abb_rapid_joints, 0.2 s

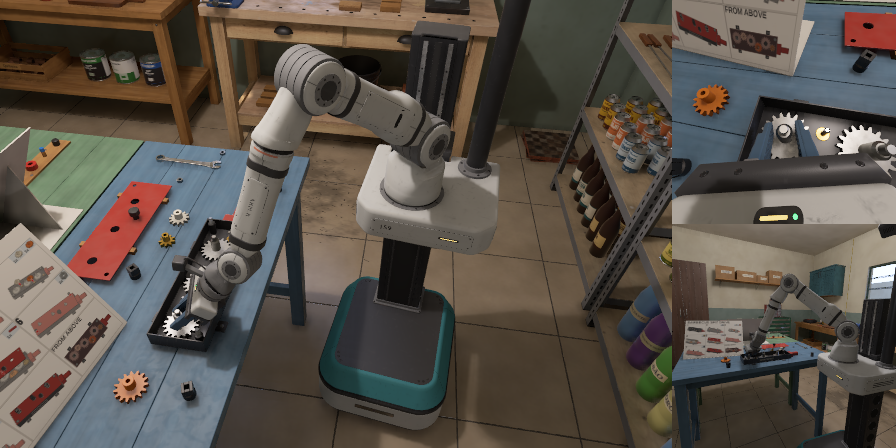R joints 34 47 108 -119 27 -32, 538 -422 39, 25 -64 -73, -93 -38 1, 30. Torso joints 551. Base. Camera 1042 67 898, -70 -19 -68, -27 96 1
MoveAbsJ [33.6,47.5,108.4,-119.0,26.6,-31.9], vmax, fine, tool0;
g_MoveTo 30.2;
Set_torso [551.1];
Set_base [0.0,0.0,0.0];

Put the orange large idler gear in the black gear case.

MoveAbsJ [33.4,44.9,108.5,-114.2,25.6,-37.1], vmax, fine, tool0;
g_MoveTo 43.2;
Set_base [0.2,0.0,0.0];
